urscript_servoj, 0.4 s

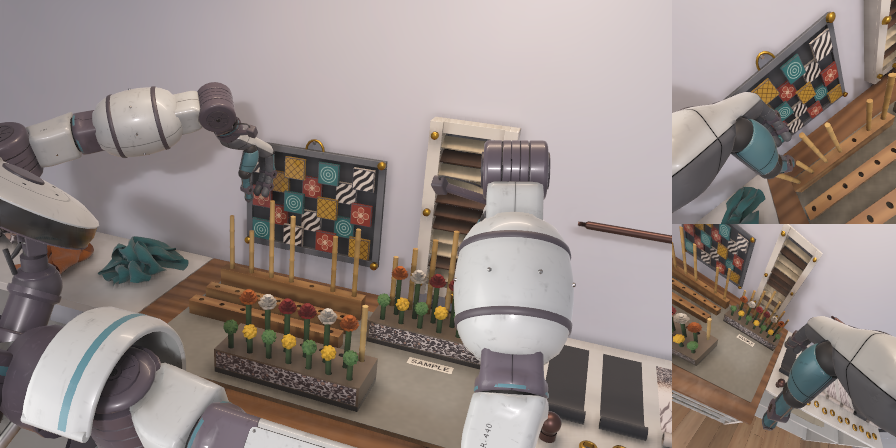R joints -33 83 115 107 95 -99 10, 488 -626 371, 0 0 -100, 100 0 0, 119, tips 21 -14 152, 30 130 154, 6 130 155. L joints 144 26 -87 83 78 -78 50, 879 -8 294, 0 0 -100, -99 17 0, 27, tips 21 -35 153, 33 -81 155, 9 -82 155. Torso joints 284. Base. Camera -540 -725 860, 87 31 -38, 36 -93 5
servoj([-0.5700, 1.4432, 2.0091, 1.8620, 1.6534, -1.7209, 0.1778]) # right
rq_move(0) # right
set_thumb([0.021, -0.014, 0.152]) # right
set_index([0.030, 0.130, 0.154]) # right
set_middle([0.006, 0.130, 0.155]) # right
servoj([2.5191, 0.4484, -1.5265, 1.4544, 1.3531, -1.3554, 0.8710]) # left
rq_move(198) # left
set_thumb([0.021, -0.035, 0.153]) # left
set_index([0.033, -0.081, 0.155]) # left
set_middle([0.009, -0.082, 0.155]) # left
set_torso([0.284])
set_base([0.000, 0.000, 0.0000])

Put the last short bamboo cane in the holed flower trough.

servoj([-0.5698, 1.4433, 2.0096, 1.8626, 1.6529, -1.7221, 0.1781]) # right
servoj([2.4739, 0.4761, -1.5292, 1.4743, 1.3241, -1.3207, 0.8562]) # left
rq_move(199) # left
set_thumb([0.022, -0.034, 0.153]) # left
set_middle([0.008, -0.082, 0.155]) # left
set_base([0.000, 0.000, -0.0001])
